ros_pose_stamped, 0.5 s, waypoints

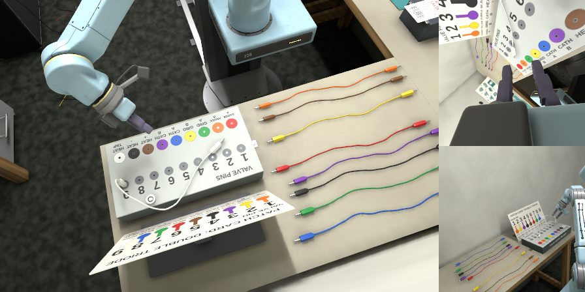R 509 -415 201, 42 46 -78, -62 -48 -62, 28. Camera 871 -313 780, -42 7 -91, 30 95 -7
pose: {position: {x: 0.5086, y: -0.4147, z: 0.2013}, orientation: {x: -0.856, y: 0.398, z: -0.101, w: 0.315}}
gripper: {position: 0.0278}

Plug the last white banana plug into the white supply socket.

pose: {position: {x: 0.5534, y: -0.3357, z: 0.1735}, orientation: {x: -0.729, y: 0.553, z: 0.194, w: 0.354}}
gripper: {position: 0.0328}
